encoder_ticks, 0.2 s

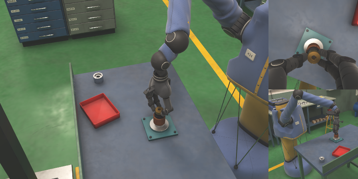R joints 140 9 -138 95 -49 46 -99, 792 -29 982, 0 -1 -100, 1 -100 1, 26, tips 0 -25 175, 15 24 178, -15 23 177. Torso joints 467. Base. Camera 1359 667 1886, -40 -64 -66, -82 57 -5
3643,2150,479,3130,1489,2572,918,26,0,-25,175,15,24,178,-15,23,177,467,0,0,2048

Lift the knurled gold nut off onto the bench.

3658,2138,455,3132,1524,2584,769,11,0,0,164,15,-1,169,-15,2,169,467,0,0,2048
